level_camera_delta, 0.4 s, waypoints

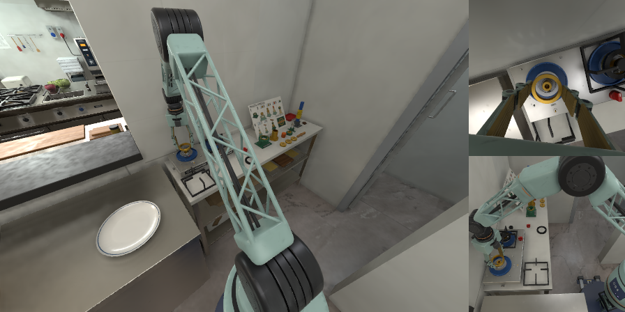R -346 615 902, 1 100 1, 98 -1 22, 82. Base. Camera 758, 0 62 78, 100 0 0

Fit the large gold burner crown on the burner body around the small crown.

R501504500499500501491 B500500500
